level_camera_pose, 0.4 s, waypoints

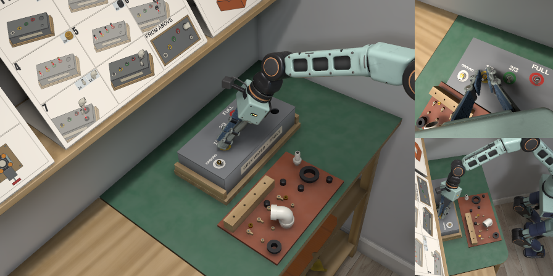R -45 951 917, -53 85 -1, -2 0 100, 17. Base. Camera 1871, -7 71 70, 100 10 0
R489738479447585499498500600017 B500500500

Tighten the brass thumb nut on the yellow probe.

R489738479447585499498500600000
